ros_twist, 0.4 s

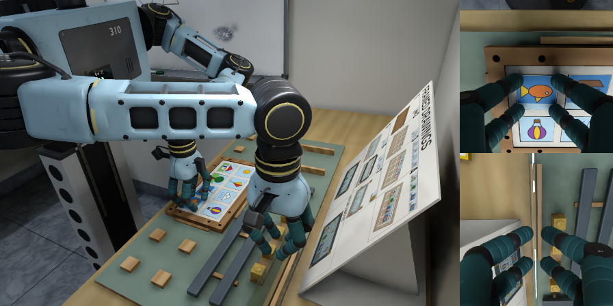R 601 -176 128, 0 0 -100, -100 1 0, 7, tips 19 -11 131, 19 12 131, -19 12 132, -19 -12 132. L 336 -50 35, 0 0 -100, 1 100 0, 26, tips 19 22 131, 19 -21 131, -19 -21 131, -19 21 131. Base. Camera 720 -497 492, -44 74 -50, 88 47 -9

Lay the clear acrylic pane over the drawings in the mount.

right_twist: {linear: {x: 0.000, y: 0.001, z: -0.002}, angular: {x: 0.00, y: 0.00, z: 0.00}}
right_gripper: {position: 0.000}
right_thumb: {thumb_x: 0.000, thumb_y: 0.007, thumb_z: -0.002}
right_index: {index_x: 0.000, index_y: -0.015, index_z: 0.000}
right_middle: {middle_x: 0.000, middle_y: -0.005, middle_z: -0.002}
right_ring: {ring_x: 0.000, ring_y: 0.015, ring_z: -0.002}
left_twist: {linear: {x: 0.014, y: 0.014, z: 0.043}, angular: {x: 0.00, y: 0.00, z: 0.00}}
left_gripper: {position: 0.036}
left_thumb: {thumb_x: 0.000, thumb_y: 0.005, thumb_z: 0.003}
left_index: {index_x: 0.000, index_y: -0.011, index_z: 0.002}
left_middle: {middle_x: 0.000, middle_y: -0.010, middle_z: 0.002}
left_ring: {ring_x: 0.000, ring_y: 0.008, ring_z: 0.003}
cmd_vel: {linear: {x: 0.000, y: 0.000}, angular: {z: 0.000}}
